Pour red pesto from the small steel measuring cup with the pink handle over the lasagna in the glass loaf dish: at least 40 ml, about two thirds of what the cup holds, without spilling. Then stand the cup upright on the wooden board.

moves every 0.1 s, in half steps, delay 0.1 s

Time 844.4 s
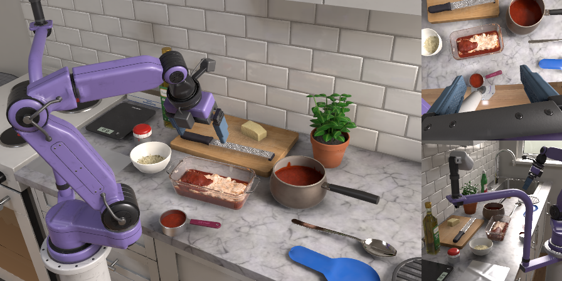C532 R489640476520590539590498457094e414596435

hold
R497504501500498500500
R493510500500492500500
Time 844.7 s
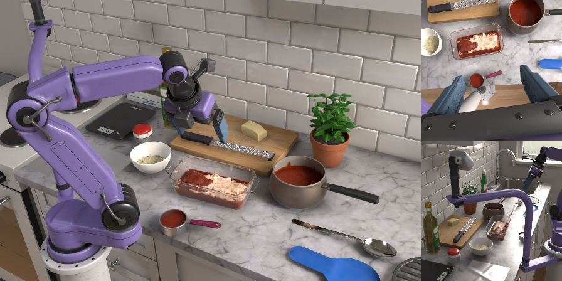C532 R489640477520590539591498458094e414596435

R488522500500484500500
R481534500499476502500
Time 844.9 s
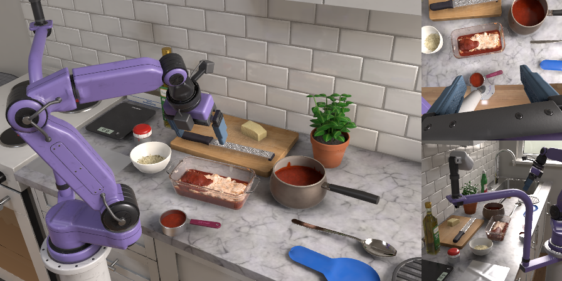C532 R488642477518590539592498461094e414596434

R475548499499470502500
R472560497497466501500
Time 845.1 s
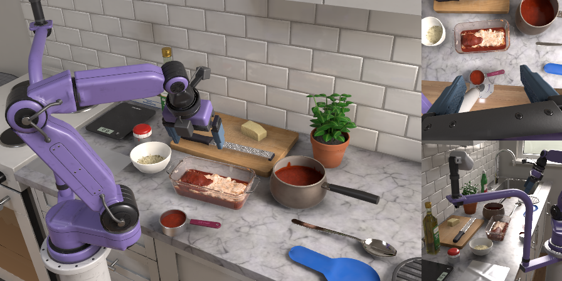C532 R486646477514590541596499471094e414596434

R469568498497464501500
R468572495499464502500
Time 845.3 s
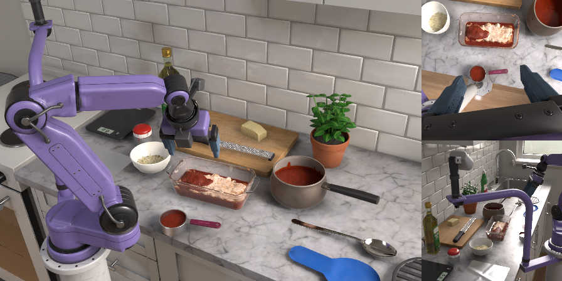C532 R483653476508591541599499484094e414596433

R470574496499464502500
R470576496497464501500
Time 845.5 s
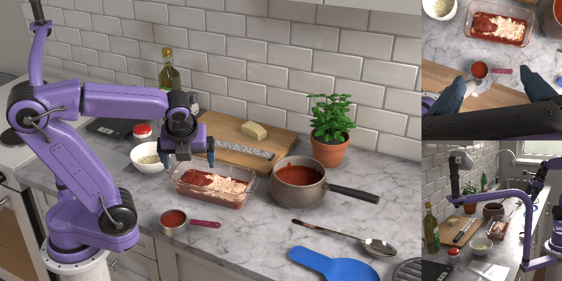C532 R479661476502591542600499498094e415595432

R472578497497464501500
R473578498500464500500
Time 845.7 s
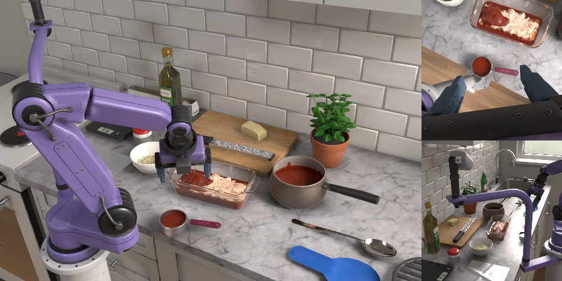C532 R476670475496591540599499512094e418594432

R477570500500466500500e558482497
R480558502498472499500e564484487
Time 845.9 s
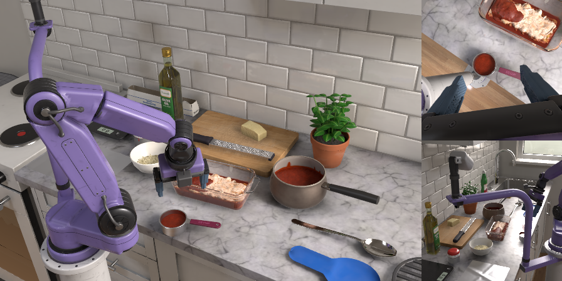C532 R473680475489591539596500528094e426591433

R484550504498476499500e560488494
R484550504498476499500e558494509
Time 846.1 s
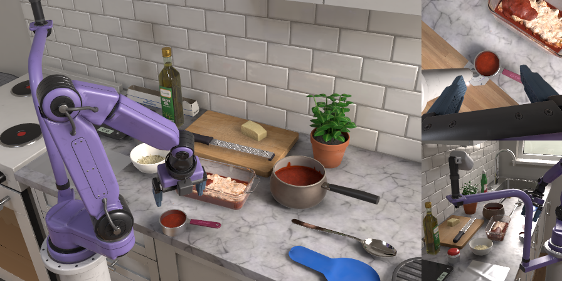C532 R471685476486592538594500535094e430590432

R484552507497474501500e561498522
R486546508499476502500e555502526
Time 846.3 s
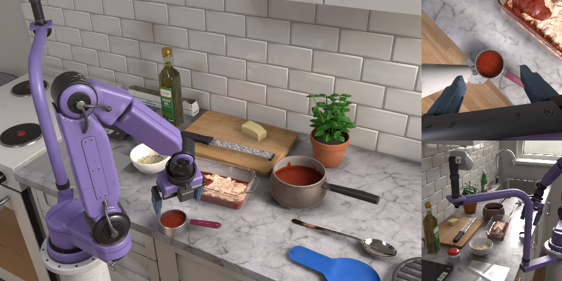C532 R469691476483592535590500544094e436590433

R491530507500482500500
R495516504501490498500
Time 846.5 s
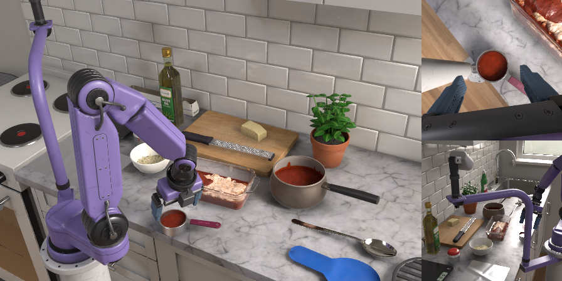C532 R468695477479592533586501552094e443590436

R497506501500496500500
hold
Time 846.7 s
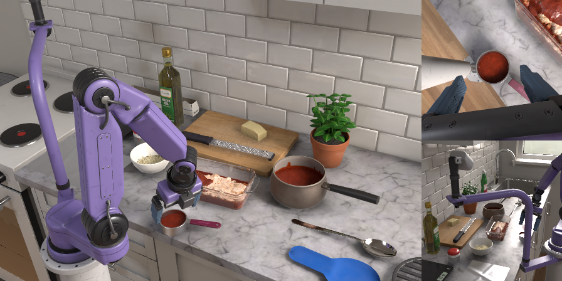C532 R467697478479592533584500554094e445590437

hold
hold
R499512506
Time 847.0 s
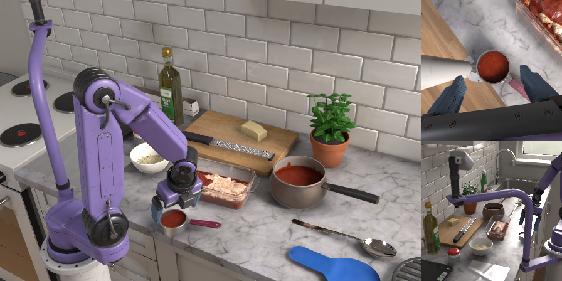C532 R467697477478592533584500554094e445590438

R496528511
R492540514
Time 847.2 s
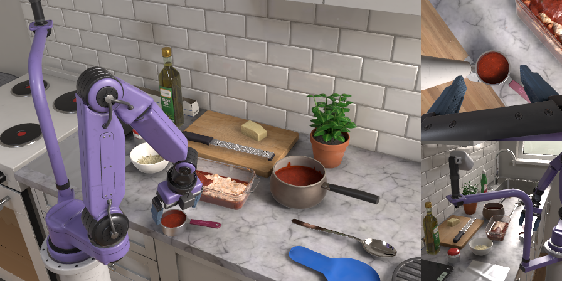C532 R467699478478592533584500554094e446590438

R490546517501500498500
R491544515
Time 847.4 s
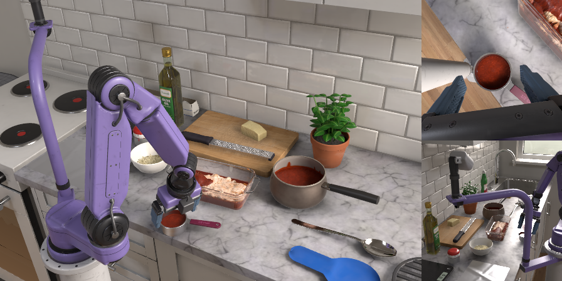C532 R466703480478592533584500554094e451591442

R493538512
R495526509
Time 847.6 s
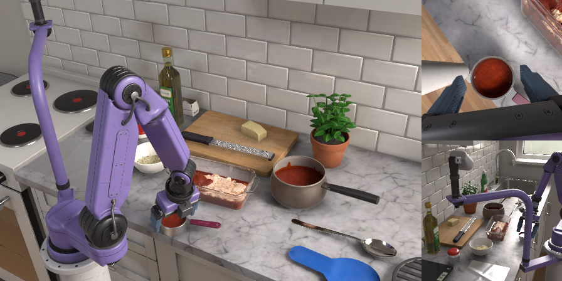C532 R465708482479592533584500554094e455593446

R497514505
R499506502
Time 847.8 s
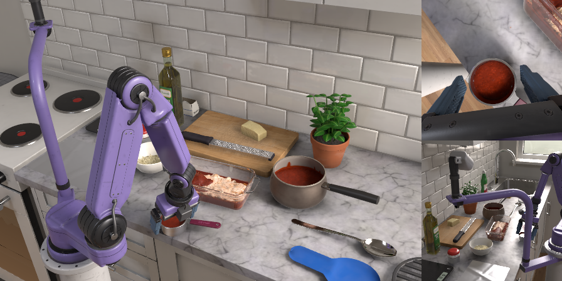C532 R465711482479592533584500554094e458595448

hold
hold
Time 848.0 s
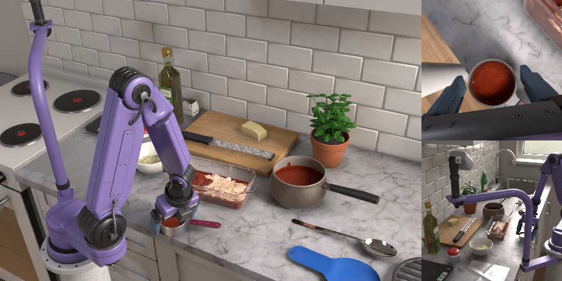C532 R464711483479592533584500554094e458595449

R500500500500500500460
R500500500500500500460
R500500500500500500460
hold
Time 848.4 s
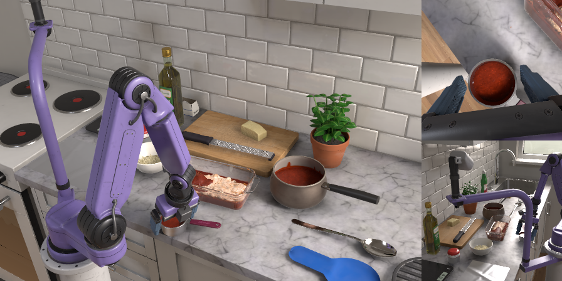C532 R465711483479592533584500554094e458595449

R500500500500500500460
R500500500500500500490
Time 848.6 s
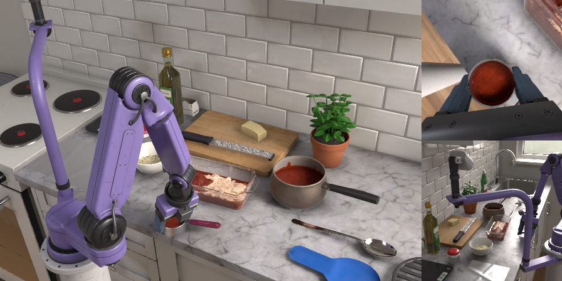C532 R465711483479592533584500554068e458595449

R500500500500500500490
R500500500500500500490
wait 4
R500492500
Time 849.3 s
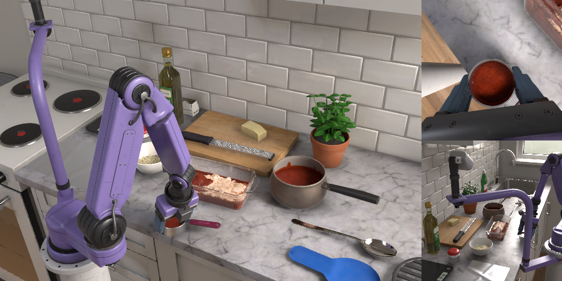C532 R465711483479592533584499554068e458595449

R499484502
R502468504500502500500
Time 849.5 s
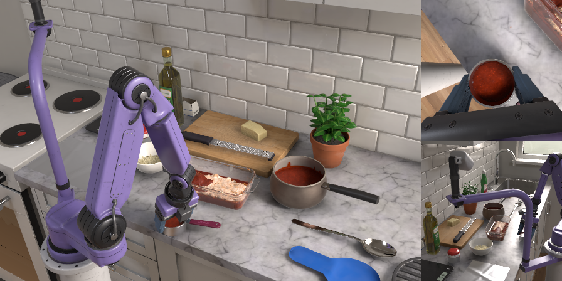C532 R465711483479592533584499554068e458595449

R508450507500506500500
R520434517500512500500
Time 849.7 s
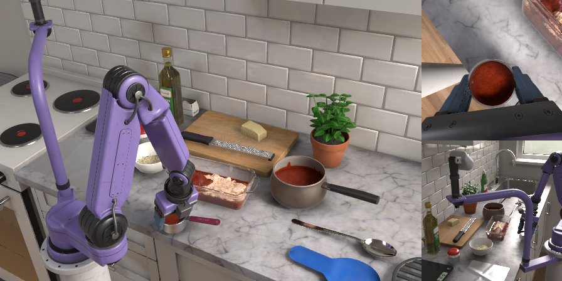C532 R465707483479592533584499554068e455593447

R535428530499518502500e456490464
R555438544499524502500
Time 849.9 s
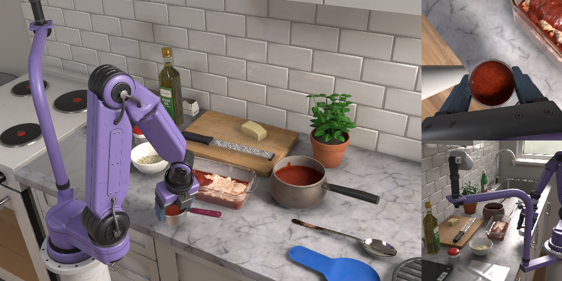C532 R468698486481592534587499549068e447591441

R568456557500526500500
R574472563500524500500
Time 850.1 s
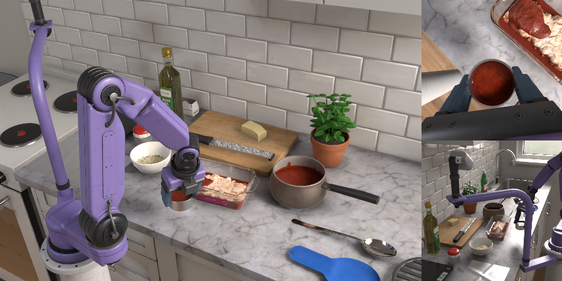C532 R474692491484592535592500540068e448591442

R571486561500522500500
R563494551500518500500
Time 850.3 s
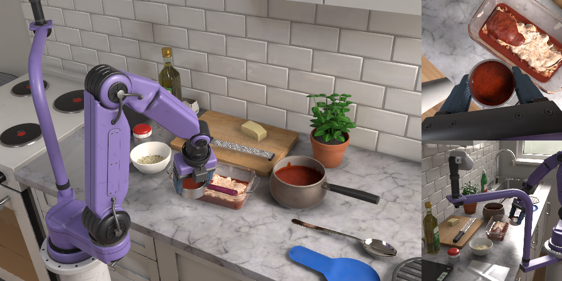C532 R481690496486592536594500534068e450591444

R550496541501514498500
R534498529501510498500
